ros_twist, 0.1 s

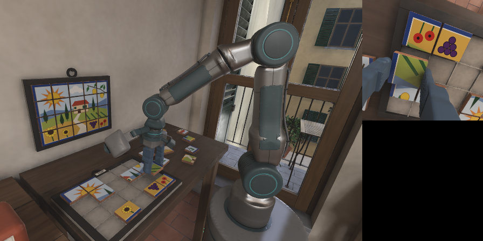R 390 151 912, 5 5 -100, 3 100 5, 55. Base. Camera 27 610 1332, 44 -83 -35, -86 -50 10

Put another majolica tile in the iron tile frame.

twist: {linear: {x: -0.011, y: 0.008, z: -0.008}, angular: {x: -0.02, y: 0.00, z: -0.02}}
gripper: {position: 0.049}
cmd_vel: {linear: {x: 0.000, y: 0.000}, angular: {z: 0.00}}
